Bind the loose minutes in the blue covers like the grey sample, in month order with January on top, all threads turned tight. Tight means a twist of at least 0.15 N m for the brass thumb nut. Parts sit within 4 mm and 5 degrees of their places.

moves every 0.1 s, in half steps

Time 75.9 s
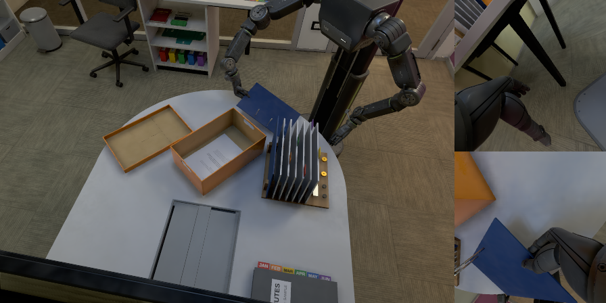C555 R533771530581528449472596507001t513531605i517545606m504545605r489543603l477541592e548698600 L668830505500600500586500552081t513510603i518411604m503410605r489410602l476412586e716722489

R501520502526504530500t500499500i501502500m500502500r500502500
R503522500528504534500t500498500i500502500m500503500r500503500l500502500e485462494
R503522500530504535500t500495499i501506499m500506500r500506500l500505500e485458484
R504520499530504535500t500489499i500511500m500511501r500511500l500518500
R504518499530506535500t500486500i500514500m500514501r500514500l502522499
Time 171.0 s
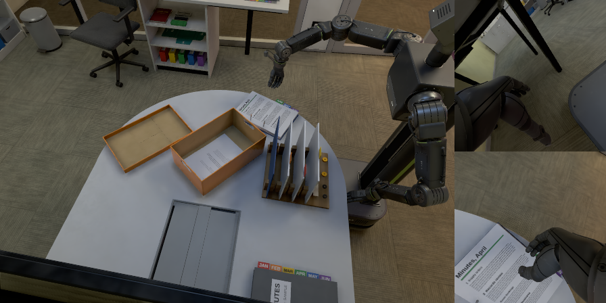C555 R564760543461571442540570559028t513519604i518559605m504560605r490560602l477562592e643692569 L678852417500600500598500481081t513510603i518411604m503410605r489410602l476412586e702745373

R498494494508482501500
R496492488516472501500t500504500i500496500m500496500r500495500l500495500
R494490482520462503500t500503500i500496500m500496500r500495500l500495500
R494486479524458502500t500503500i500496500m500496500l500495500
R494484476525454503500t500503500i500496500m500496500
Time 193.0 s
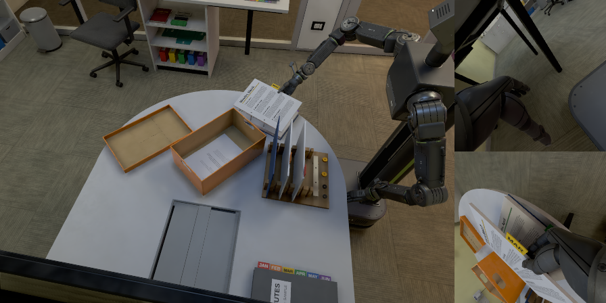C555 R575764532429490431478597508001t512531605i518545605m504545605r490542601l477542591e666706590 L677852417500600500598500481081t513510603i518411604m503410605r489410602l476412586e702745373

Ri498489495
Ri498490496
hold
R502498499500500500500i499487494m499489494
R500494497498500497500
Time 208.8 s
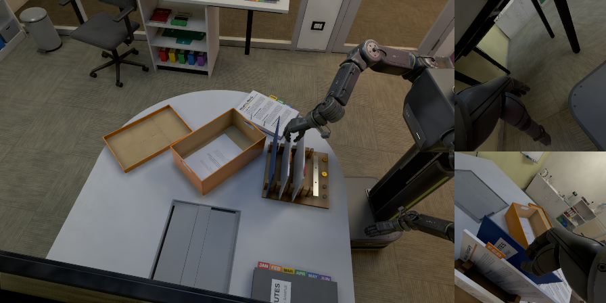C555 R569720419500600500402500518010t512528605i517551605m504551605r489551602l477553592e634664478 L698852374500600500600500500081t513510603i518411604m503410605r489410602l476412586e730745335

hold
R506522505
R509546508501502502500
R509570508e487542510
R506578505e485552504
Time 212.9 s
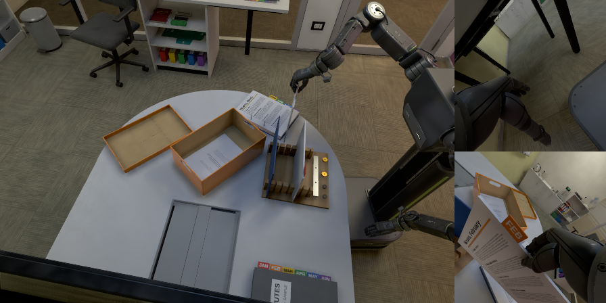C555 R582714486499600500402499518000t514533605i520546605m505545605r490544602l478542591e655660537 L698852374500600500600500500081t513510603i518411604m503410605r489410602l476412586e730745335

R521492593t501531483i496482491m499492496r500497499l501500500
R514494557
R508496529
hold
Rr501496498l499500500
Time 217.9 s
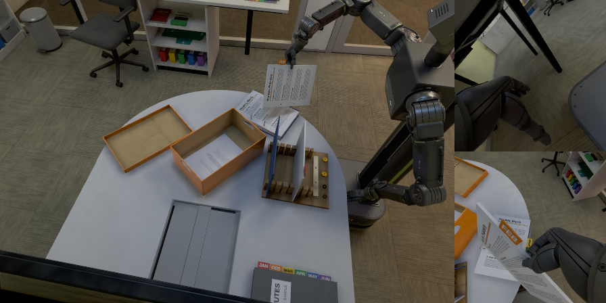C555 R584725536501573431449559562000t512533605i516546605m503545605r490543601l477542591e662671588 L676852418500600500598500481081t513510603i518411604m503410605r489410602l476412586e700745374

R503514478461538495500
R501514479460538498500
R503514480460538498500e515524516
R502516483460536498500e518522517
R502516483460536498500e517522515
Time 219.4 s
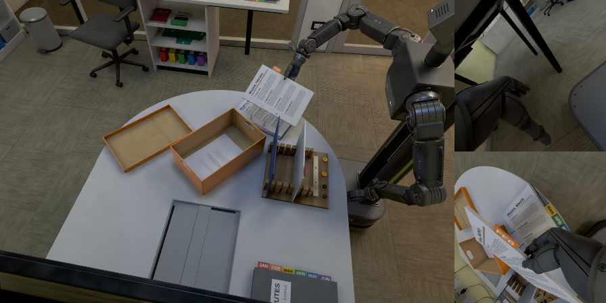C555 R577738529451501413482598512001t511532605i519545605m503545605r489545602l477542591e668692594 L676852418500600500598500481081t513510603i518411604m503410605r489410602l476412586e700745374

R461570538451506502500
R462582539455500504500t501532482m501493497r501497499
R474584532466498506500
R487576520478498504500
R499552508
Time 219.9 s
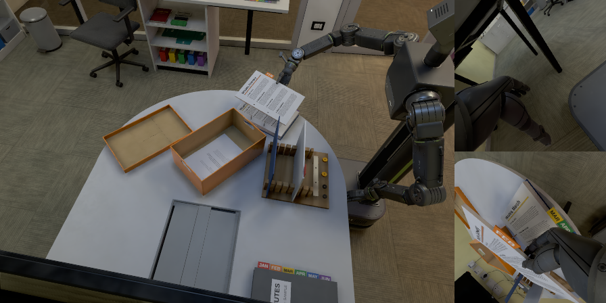C555 R571753535450481415481598489001t511532605i519545605m504546605r490545602l477542591e668714589 L676852418500600500598500481081t513510603i518411604m503410605r489410602l476412586e700745374

R501528502
Rt502532482m500494497r500496498
hold
hold
R502498499497500502500
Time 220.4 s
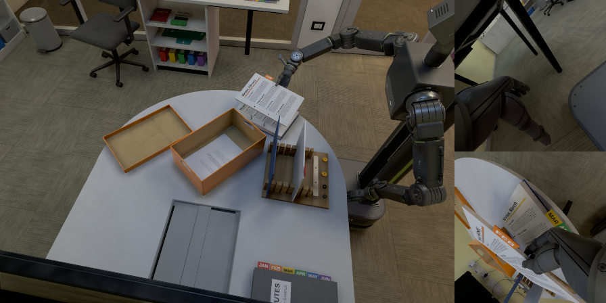C555 R571755536451480415481597488001t511532605i519545605m504546605r489545602l477542591e668717588 L676852418500600500598500481081t513510603i518411604m503410605r489410602l476412586e700745374

hold
hold
Rt503533483i497483491m500494498
hold
R502502499499502496500
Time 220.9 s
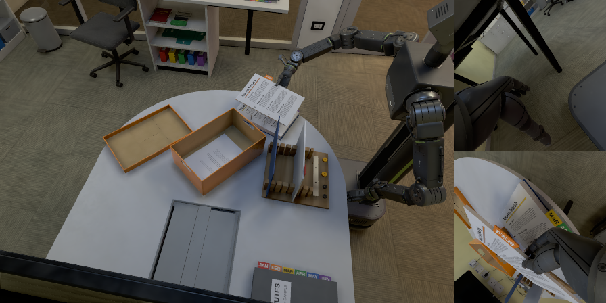C555 R571755535451479416480597487001t511532605i518545605m504546605r489545602l477542591e668717588 L676852418500600500598500481081t513510603i518411604m503410605r489410602l476412586e700745374

R500510500500504490500
R499520498499506483500
R498528497501508479500
R498534497501508482500
R498536497499506486500
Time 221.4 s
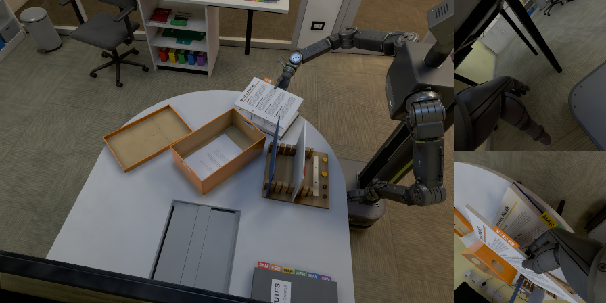C555 R570760535445486418491599489001t511532605i518545605m504546605r489545602l477542591e666716587 L676852418500600500598500481081t513510603i518411604m503410605r489410602l476412586e700745374

R500528497
hold
hold
R502498499500500500500t504533482
hold
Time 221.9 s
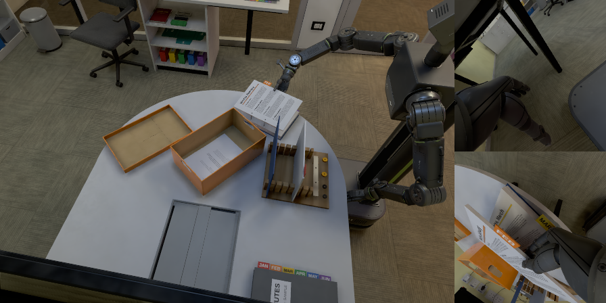C555 R569764535444488418494599489001t512532605i518545605m504546605r489545602l477542591e665717586 L676852418500600500598500481081t513510603i518411604m503410605r489410602l476412586e700745374

hold
hold
R503498500500500503500
R503498500502500506500
R503500500504500505500
R502500499504500502500
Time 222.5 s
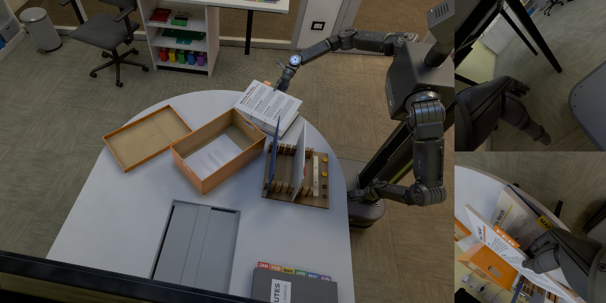C555 R570764535444488418492599491001t512532605i518545605m504546605r489545602l477542591e665717586 L676852418500600500598500481081t513510603i518411604m503410605r489410602l476412586e700745374

R502498499504500499500
hold
R503498500502500499500
R504498502502500499500
R505498504502500499500
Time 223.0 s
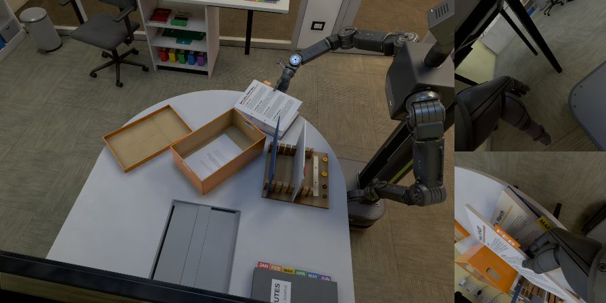C555 R570764535444491418493600494001t512532605i518545605m504546605r489545602l477542591e665716586 L676852418500600500598500481081t513510603i518411604m503410605r489410602l476412586e700745374

R504498502502500499500
R502498503502500499500
R502498503502500499500
hold
Rt505533482
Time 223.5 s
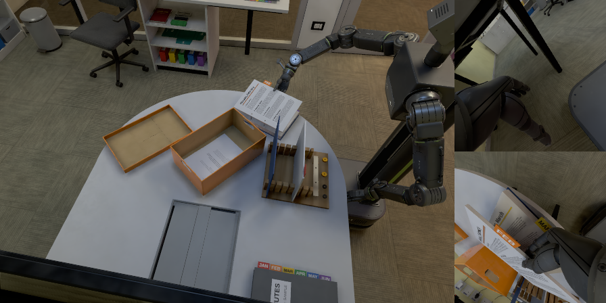C555 R570764536444494417495600496001t512532605i518545605m504546605r489545602l477542591e664715586 L676852418500600500598500481081t513510603i518411604m503410605r489410602l476412586e700745374

R504496502500500500500
hold
hold
hold
R503498500509500493500t503526488i499487494m500496499r501497499
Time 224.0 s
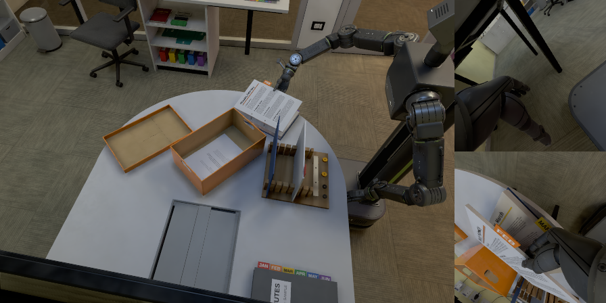C555 R570764536444494417495600496001t512532605i518545605m504546605r489545602l477542591e664714587 L676852418500600500598500481081t513510603i518411604m503410605r489410602l476412586e700745374

R503500498521500484500t501509497i499495498m500499499r500499500
R502510496531500478500t500499500i500501500m500501500r500501500l500501500
R499522493538500473500t500499500
R497528492541500471500t500499500i500502500m500502500r500502500l500502500
R495528491542500470500t500498500i500502500m500503500r500503500
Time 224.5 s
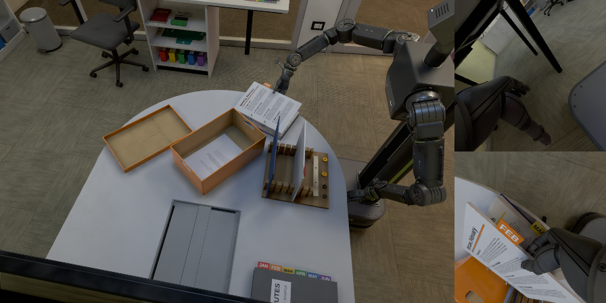C555 R570769535445520419510598517005t512529605i518547605m504548605r489547602l477545592e658706585 L676852418500600500598500481081t513510603i518411604m503410605r489410602l476412586e700745374

R494526489542502470500t500494499i500506500m500506500r500507500l499508500
R491524489544502469500t500490499i500511500m500511500r500507499l500516500
R494524489544502469500i500512500r500510500l501517499
R494522492544502469500m500506500r500508500l501513499
R495514491544502469500i500503500r500505500l500505499
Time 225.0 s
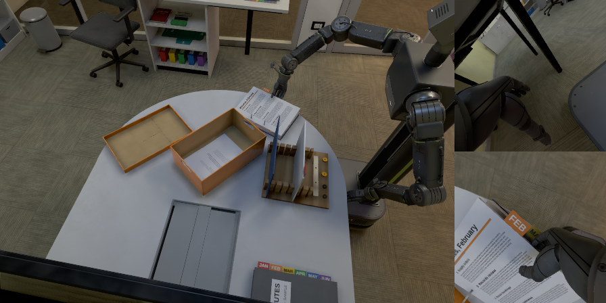C555 R568775534452552430529585543028t512520604i518561605m504559605r489560602l478565591e647697576 L676852418500600500598500481081t513510603i518411604m503410605r489410602l476412586e700745374

R498506494544502469500m500501500l500501500
R502500499542502470500i500499500
R506498505539500472500r500499500l500499500
R511498514531500478500i499499500l500498500
R517496522522500486500i499499500
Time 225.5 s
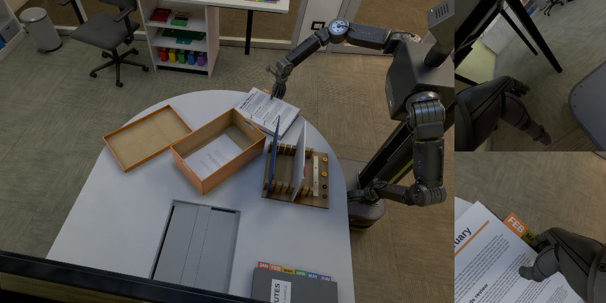C555 R569776535463576446543565563029t512519604i518560605m504560605r489561602l477565591e639693564 L676852418500600500598500481081t513510603i518411604m503410605r489410602l476412586e700745374

R518490524l499497501
R516478521i500498500
R513450513495500504500e516464528 Le500500500
R507424509489500509500i500499500l500499500e526450540
R506414505484500512500i500501500
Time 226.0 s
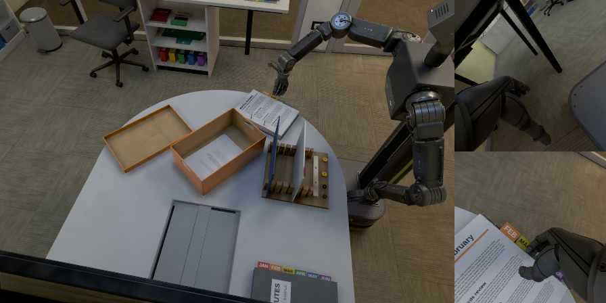C555 R571769538463576447543565563028t512519604i517559605m504560605r489560602l477562592e641688567 L676852418500600500598500481081t513510603i518411604m503410605r489410602l476412586e700745374

R506420505483500511500
R505444504
hold
hold
hold
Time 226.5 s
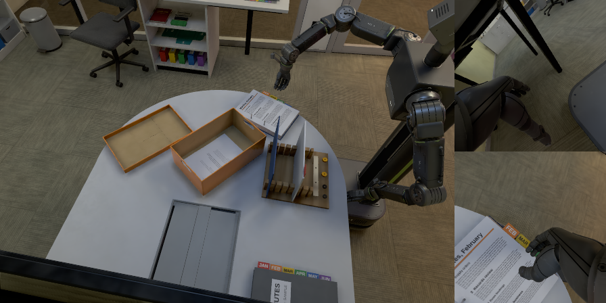C555 R572760539460571442540570559028t512519604i517560605m504560605r489560602l477562592e645683573 L676852418500600500598500481081t513510603i518411604m503410605r489410602l476412586e700745374

hold
R502498499504492502500t500502500i500497500m500497500r500497500l500497500
R503498498510484503500t500504500i500495500m500495500r500495500l500495500
R504498495515472503500i500495500r500495500l500495500
R505498494521464504500t500504500i500495500m500495500r500495500l500495500
R505498491524458504500t500504500i500495500m500495500r500495500l500495500
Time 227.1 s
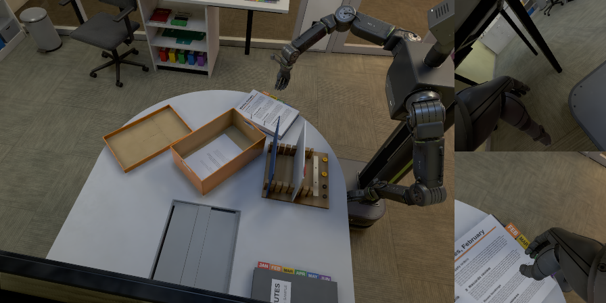C555 R572760538466574442532567567019t512523604i517554605m504555605r489555602l477556592e644682572 L676852418500600500598500481081t513510603i518411604m503410605r489410602l476412586e700745374

R506496488525456503500
R505494484525456503500t500503500e487482477
R505490481524456504500i500498500e488480479
R506488475524454504500t501509497i500495498m500497499e491484482
R506484472522454506500t500501500i500499500m499500500e493492488
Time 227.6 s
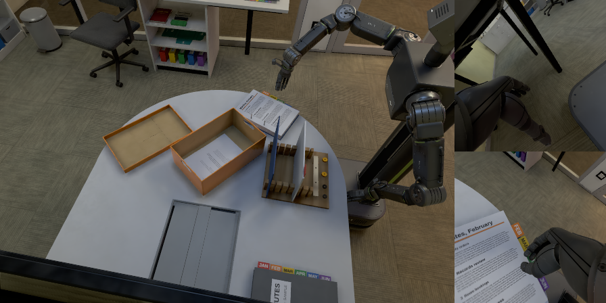C555 R573759535480583447508555583008t513528604i517549605m504550605r489551602l477553592e642679569 L676852418500600500598500481081t513510603i518411604m503410605r489410602l476412586e700745374

R506482468521454504500t500505499i500498499m500499500
R503478465521454504500t501508498i500496499m500498499
R502476460521454504500t500498501i500502500m500501500
R504472456521454504500i500504501
R505470454521454504500
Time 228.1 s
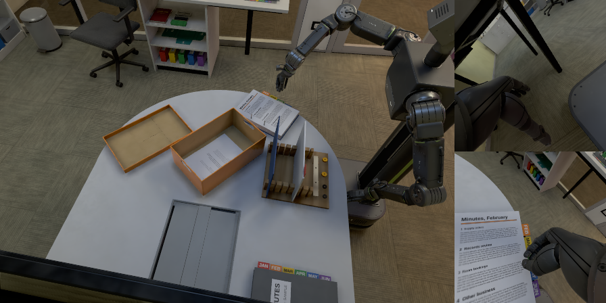C555 R574756528493589455479542588006t513531604i517549605m503550605r489551602l477553592e640676565 L676852418500600500598500481081t513510603i518411604m503410605r489410602l476412586e700745374

R504468449521454504500
R504464446521452504500
R503460442521452504500
R504458436519452505500e489466460
R503454432519454505500
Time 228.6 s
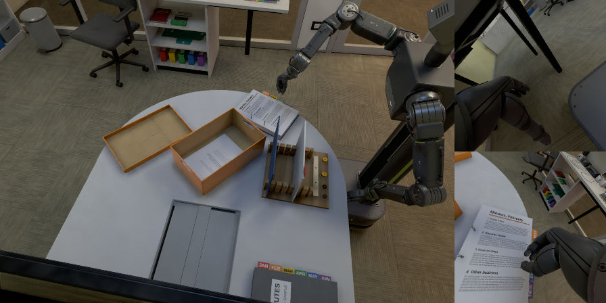C555 R575749518503595468451529582010t513528604i517550605m503551605r489551602l477553592e638671559 L676852418500600500598500481081t513510603i518411604m503410605r489410602l476412586e700745374

R504450426518454504500
R501446423519454505500
R500442419519454505500
R500436414519452505500
R500432409519452508500e497460437
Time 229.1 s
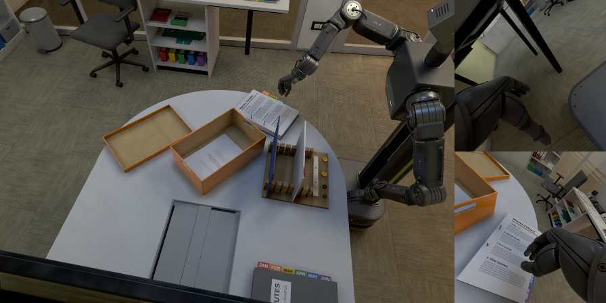C555 R575739504508598482427517566010t513528604i517550605m503551605r489551602l477553592e637664549 L676852418500600500598500481081t513510603i518411604m503410605r489410602l476412586e700745374

R499426404519454508500
R495422402519456511500
R493418402517458512500
R489426420515464513500
R489438440511472511500
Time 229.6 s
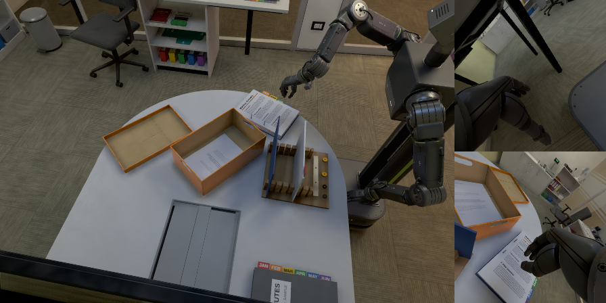C555 R573724486504600497410505543010t513528604i517550605m503551605r489551602l477553592e637658536 L676852418500600500598500481081t513510603i518411604m503410605r489410602l476412586e700745374

R492460466507482509500
R495476484
hold
hold
hold
hold
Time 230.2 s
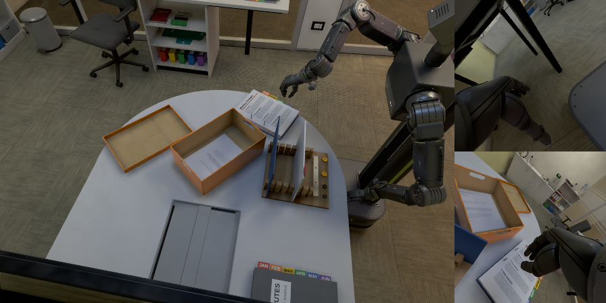C555 R572719481500600500407500536010t513528604i517550605m503551605r489551602l477553592e637656533 L676852418500600500598500481081t513510603i518411604m503410605r489410602l476412586e700745374

hold
hold
R504500505
hold
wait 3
B499504503
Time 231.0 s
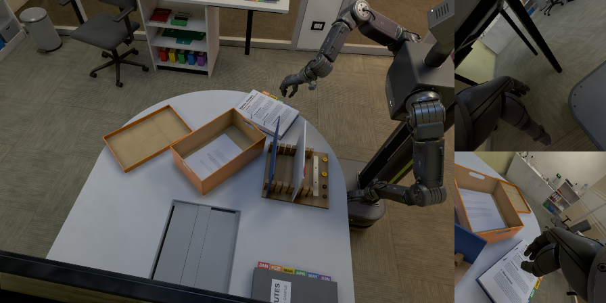C555 R572720481500600500407500536010t513528604i517550605m503551605r489551602l477553592e637656533 L676852418500600500598500481081t513510603i518411604m503410605r489410602l476412586e700745374

B495514510
B489528521
B484541531
B480550538
B478554540
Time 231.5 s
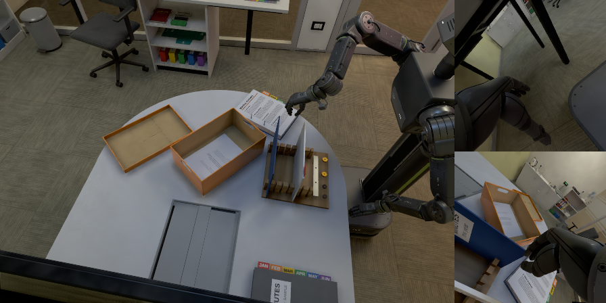C555 R576720448500600500404500526010t513528604i517550605m503551605r489551602l477553592e635656511 L685852395500600500600500490081t513510603i518411604m503410605r489410602l476412586e712745357

B479552539
B482546535
B486535528
B491522517
hold
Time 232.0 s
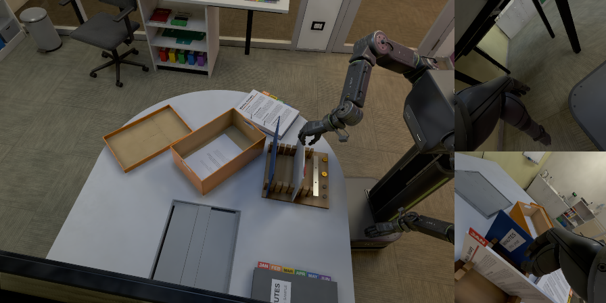C555 R583719414500600500401500517010t513528604i517550605m503551605r489551602l477553592e637656480 L697853372500600501600500500081t513510603i518411604m503410605r489410602l476412586e730745335

hold
hold
hold
hold
hold
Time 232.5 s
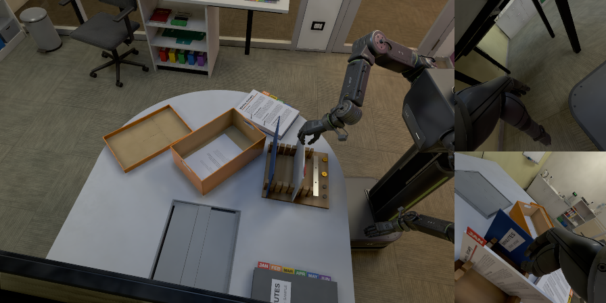C555 R583720416500600500401500517010t513528604i517550605m503551605r489551602l477553592e637656479 L697852373500600500600500500081t513510603i518411604m503410605r489410602l476412586e730745335

hold
hold
R507522509500502500500
R511546511
R513568510500504500500
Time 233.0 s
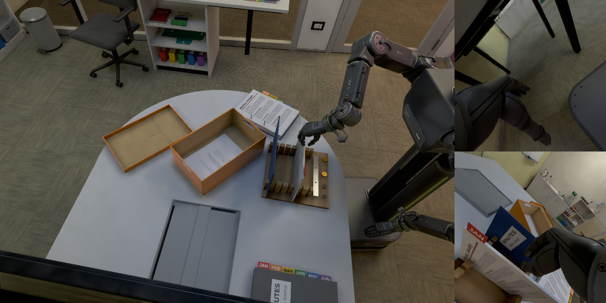C555 R584724417500600500402500518010t513528604i517550605m503551605r489551602l477553592e636657479 L697852373500600500600500500081t513510603i518411604m503410605r489410602l476412586e730745335

R509578508
R506570505
R504556505
R504540502
R504530502
